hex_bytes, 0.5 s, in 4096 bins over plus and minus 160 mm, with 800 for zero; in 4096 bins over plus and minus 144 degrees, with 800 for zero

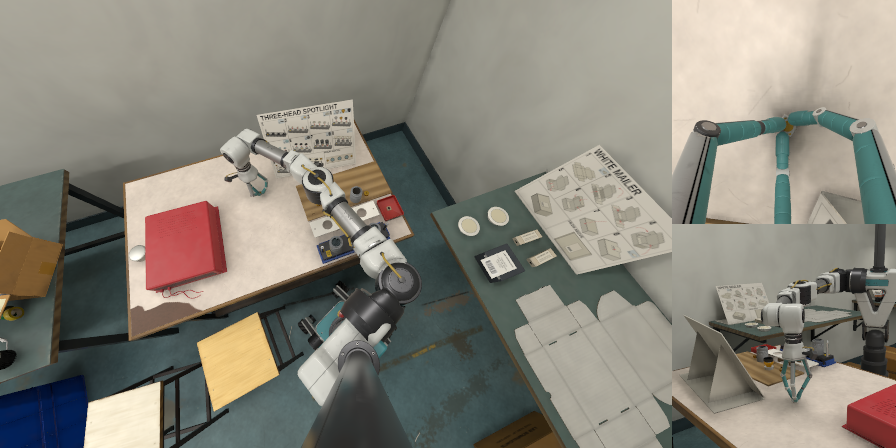R -371 967 531, 0 100 -4, 4 4 100, 8, tips 0 -4 198, 12 5 199, -13 5 199. Base. Camera 988, 0 93 36, 100 0 0

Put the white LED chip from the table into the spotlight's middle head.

6884C150B7FF7FC770FFF800800800800800800800800800800800800
